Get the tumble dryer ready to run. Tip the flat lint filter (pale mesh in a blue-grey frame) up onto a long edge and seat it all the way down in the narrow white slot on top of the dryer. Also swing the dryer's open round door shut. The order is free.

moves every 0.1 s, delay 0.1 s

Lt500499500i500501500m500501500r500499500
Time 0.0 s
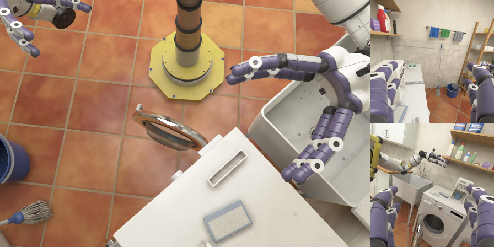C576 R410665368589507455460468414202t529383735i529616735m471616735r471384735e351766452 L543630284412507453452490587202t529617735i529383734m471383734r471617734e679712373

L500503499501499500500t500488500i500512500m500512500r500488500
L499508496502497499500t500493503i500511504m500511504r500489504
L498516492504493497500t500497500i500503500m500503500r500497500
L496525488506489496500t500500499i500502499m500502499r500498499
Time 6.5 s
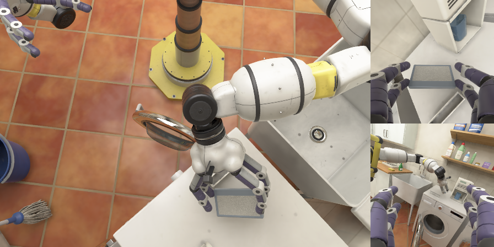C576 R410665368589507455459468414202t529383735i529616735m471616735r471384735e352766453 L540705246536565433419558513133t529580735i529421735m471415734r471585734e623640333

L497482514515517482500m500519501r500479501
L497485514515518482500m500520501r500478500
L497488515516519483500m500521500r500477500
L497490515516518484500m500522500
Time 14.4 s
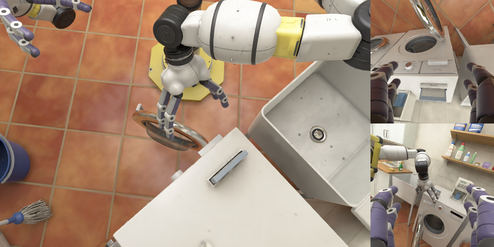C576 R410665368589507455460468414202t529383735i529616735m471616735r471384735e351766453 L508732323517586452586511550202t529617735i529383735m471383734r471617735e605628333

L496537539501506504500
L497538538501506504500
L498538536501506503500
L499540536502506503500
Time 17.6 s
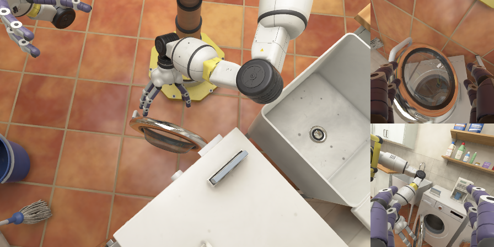C576 R410665368589507455460468414202t529383735i529616735m471616735r471384735e351766453 L475820353495585448591525532202t529617735i529383735m471384735r471617735e560691333

L482499465500494501500e501501500
L483499463500494501500e501501500
L486500462499494502500
L487499461499494502500
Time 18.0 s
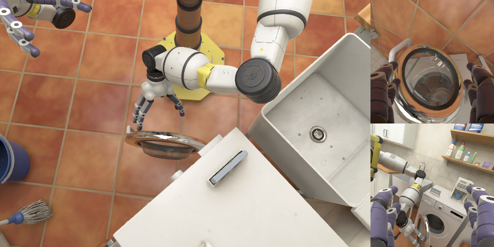C576 R410665368589507455460468414202t529383735i529616735m471616735r471384735e351766453 L467820335500585447587525542202t529617735i529383735m471383735r471617735e559690333

L490500462499494502500
L492499460499494501500
L495500460500494501500
L496499459499493501500
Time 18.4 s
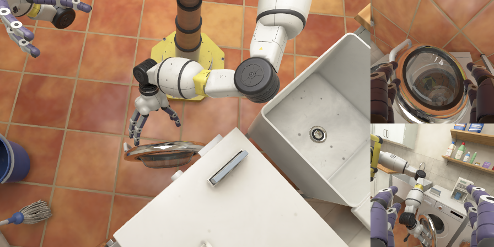C576 R410665368589507455460468414202t529383735i529616735m471616735r471384735e351766453 L464820320505585448583525549202t529617735i529383735m471384735r471617735e558690333

L499500461499493501500
L500500461499494502500
L503500461499494502500e507504499
L506500459499494501500
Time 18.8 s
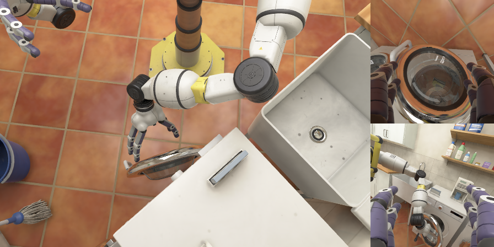C576 R410665368589507455460468414202t529383735i529616735m471616735r471384735e351766453 L465820303510585449577526558202t529617735i529383735m471384735r471617735e558690333

L508500460499494501500
L509499461499494501500
L510499465499494501500
L510500470499494501500
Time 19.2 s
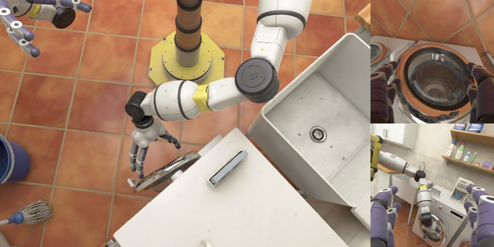C576 R410665368589507455460468414202t529383735i529616735m471616735r471384735e351766453 L469820285516585451570525566202t529617735i529383735m471383735r471617735e559691333

L509500474498495501500
L508500479498496501500
L507499483499497500500
L507499485499498500500
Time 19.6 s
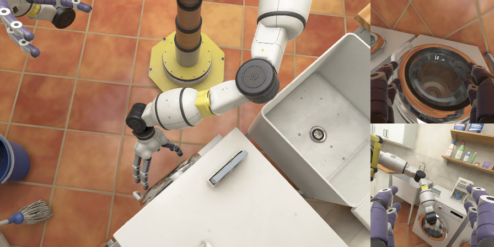C576 R410665368589507455460468414202t529383735i529616735m471616735r471384735e351766453 L473820276519585451566526570202t529617735i529383735m471383735r471617735e559692333

L506500489
L505500493
L505500494499499500500
L505500494
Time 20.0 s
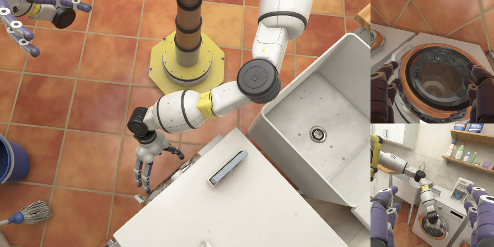C576 R410665368589507455459468414202t529383735i529616735m471616735r471384735e351766453 L474820274518585450567526570202t529617735i529383735m471385735r471617735e560692333

Lm500498499
hold
R500500500 Lm500497499
hold
L503499496m500496499
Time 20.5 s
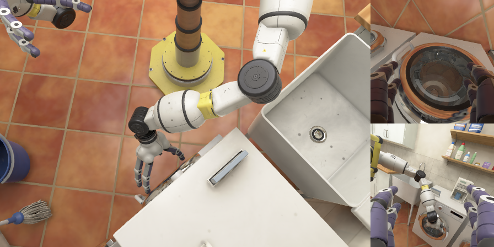C576 R410665368589507455460468414202t529383735i529616735m471616735r471384735e351766453 L474820273518584450568527568202t529617735i529383735m471385735r471617735e561692333

L500498499
L496496504m500496498
L489494513
R500500500 L481492522m500500499
L476490527m500501501
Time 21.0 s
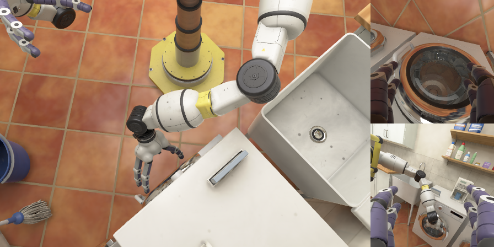C576 R410665368589507455460468414202t529383735i529616735m471616735r471384735e351766453 L471818277519585450566527571202t529617735i529383735m471381734r471617735e558691333

L474489529
L476490528m500501501
L479492525e483502506
L485495518m500501500
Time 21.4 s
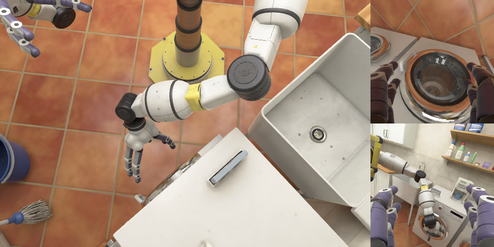C576 R410665368589507455460468414202t529383735i529616735m471616735r471384735e351766453 L461813289519585450565527571202t529617735i529383735m471382735r471617735e549690336

L491498511
L495498504
hold
hold
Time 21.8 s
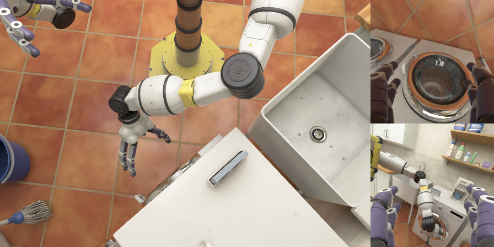C576 R410665368589507455460468414202t529383735i529616735m471616735r471384735e351766452 L457812293519585450565527571202t529617735i529383735m471383735r471617735e547690337

hold
hold
hold
hold
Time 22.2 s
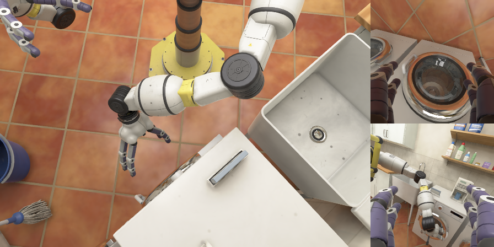C576 R410665368589507455460468414202t529383735i529616735m471616735r471384735e351766452 L457812293519585450565527571202t529617735i529383735m471383735r471617735e547690337

hold
hold
hold
hold
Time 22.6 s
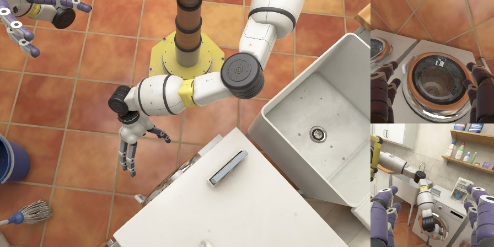C576 R410665368589507455460468414202t529383735i529616735m471616735r471384735e351766452 L457812293519585450565527571202t529617735i529383735m471383735r471617735e547690337

done
